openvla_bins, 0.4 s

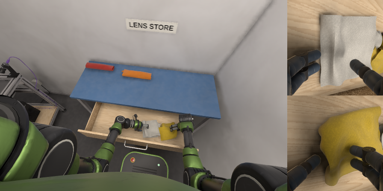R 255 276 978, -35 50 79, -93 -14 -33, 45, tips 0 -32 145, 12 30 146, -12 31 146. L 2 267 984, 48 43 76, 88 -28 -39, 46, tips 0 32 146, 12 -30 147, -12 -31 147. Base. Camera 1670, 0 -51 -86

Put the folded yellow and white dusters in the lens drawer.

129 128 128 129 129 127 93 128 128 128 128 128 128 128 128 128 128 128 128 128 127 128 93 128 128 128 128 128 128 128 128 128 128 128 128
